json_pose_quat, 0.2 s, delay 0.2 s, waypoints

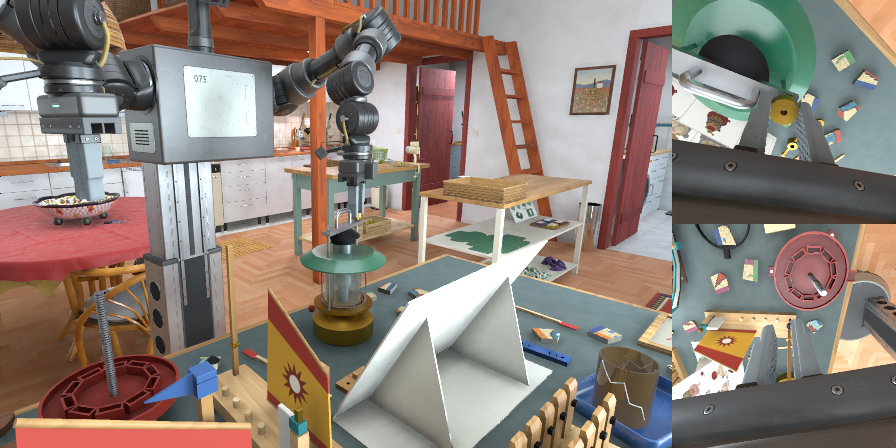R 478 -448 401, 0 0 -100, -99 -10 0, 15. L 504 103 285, 0 0 -100, -28 96 0, 25. Base. Camera 1078 -662 490, -62 75 -24, 77 64 0
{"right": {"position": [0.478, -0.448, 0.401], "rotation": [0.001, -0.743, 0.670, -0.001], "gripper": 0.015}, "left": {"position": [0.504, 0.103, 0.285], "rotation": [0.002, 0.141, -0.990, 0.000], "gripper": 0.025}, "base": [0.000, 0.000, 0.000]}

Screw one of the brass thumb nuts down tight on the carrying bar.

{"right": {"rotation": [0.002, -0.743, 0.669, 0.001]}, "left": {"position": [0.504, 0.104, 0.284], "rotation": [0.000, 0.146, -0.989, 0.001], "gripper": 0.028}, "base": [0.000, 0.000, -0.001]}
